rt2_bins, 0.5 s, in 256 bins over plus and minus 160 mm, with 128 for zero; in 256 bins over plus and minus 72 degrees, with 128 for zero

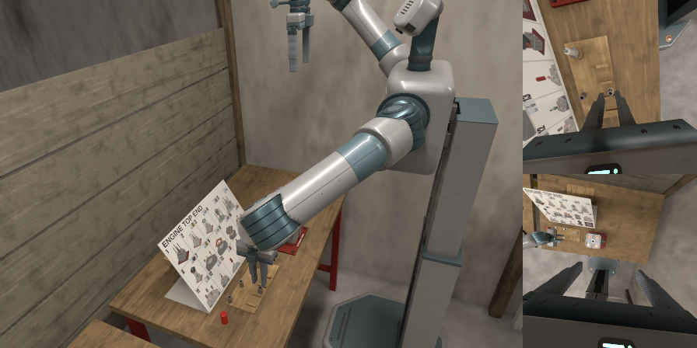R 438 -60 705, 0 0 -100, 0 -100 0, 128. L 443 381 66, 0 0 -100, -100 3 0, 25. Base. Camera 50 1110 977, 38 -78 -50, -91 -40 -6

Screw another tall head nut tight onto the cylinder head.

0 128 128 128 128 128 128 0 127 128 106 128 128 129 205 128 128 128
